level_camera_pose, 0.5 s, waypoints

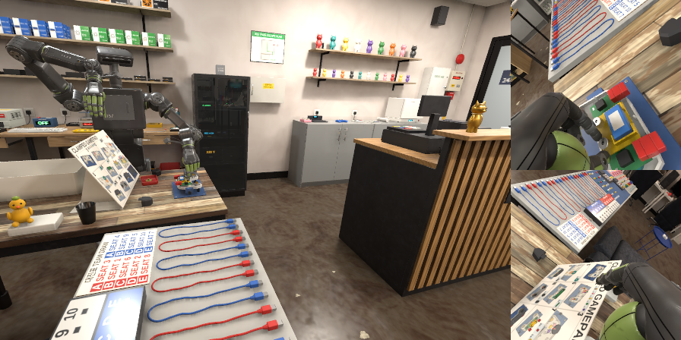R -710 137 1132, 0 100 0, 41 0 -91, 96, tips 15 -12 123, 21 106 124, 4 106 125, -13 107 122, -28 104 102. L -326 439 1153, 0 100 1, -40 -1 92, 5, tips 16 -34 124, 16 -63 124, 7 -44 72, -10 -40 64, -21 -39 57. Base. Camera 1244, 1 32 95, 100 -4 0
R323534533500600500541500409096t500500500i500500500m500500500r500500500l500500500 L419610538500600501460499592005t500500500i500500500m500500500r500500500l500500500 B500500500

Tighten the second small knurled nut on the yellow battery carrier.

R322534533500600500541500409096 L417610538500600501453499588000t501491498i501509498m500500499r500500499l501499500
